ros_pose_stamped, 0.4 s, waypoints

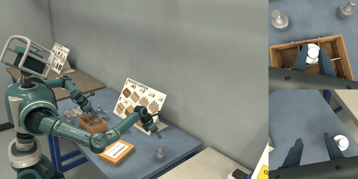R 679 -330 125, 54 -8 -84, -15 -99 0, 46. L 425 83 108, 57 -10 -82, -18 -98 0, 23. Base. Camera -2 -1373 958, 41 82 -40, 90 -44 1
right_pose: {position: {x: 0.6793, y: -0.3301, z: 0.1247}, orientation: {x: 0.956, y: -0.073, z: 0.284, w: 0.021}}
right_gripper: {position: 0.0463}
left_pose: {position: {x: 0.4252, y: 0.0830, z: 0.1084}, orientation: {x: 0.949, y: -0.086, z: 0.302, w: 0.027}}
left_gripper: {position: 0.0235}
base: {forward: 0.0000, left: 0.0000, turn_left: 0.000}

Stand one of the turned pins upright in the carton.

right_pose: {position: {x: 0.6789, y: -0.3302, z: 0.1248}, orientation: {x: 0.956, y: -0.073, z: 0.284, w: 0.021}}
left_pose: {position: {x: 0.4250, y: 0.0826, z: 0.0748}, orientation: {x: 0.949, y: -0.086, z: 0.302, w: 0.027}}
left_gripper: {position: 0.0132}
base: {forward: -0.0001, left: -0.0002, turn_left: 0.000}
